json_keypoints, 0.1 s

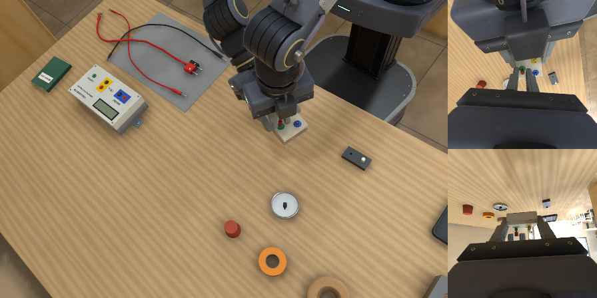R 541 189 886, 13 74 -66, -99 17 0, 60. L 560 205 917, 0 -1 -100, -91 42 0, 15. Camera 800 460 1519, -18 -43 -89, -73 66 -17
{"right": {"points": [525.8, 100.1, 965.3, 580.5, 182.3, 886.2, 501.8, 195.7, 886.0]}, "left": {"points": [560.3, 205.5, 1036.6, 544.3, 212.2, 916.6, 575.9, 197.6, 916.7]}}

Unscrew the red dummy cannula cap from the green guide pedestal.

{"right": {"points": [525.7, 99.6, 966.1, 575.6, 182.9, 887.4, 506.7, 194.7, 887.2]}, "left": {"points": [560.5, 206.0, 1036.6, 549.2, 218.8, 916.5, 570.6, 191.2, 916.7]}}
